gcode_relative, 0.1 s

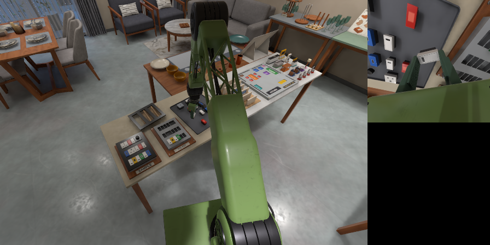R 843 -44 92, 0 -1 -100, -86 51 -1, 44. Head -11 49. Camera 17 180 987, 65 -12 -75, -18 -98 0

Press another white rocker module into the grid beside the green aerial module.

G91 G1 X-9.1 Y7.8 Z-0.2 A0.0 B0.0 C-8.0 S36.9
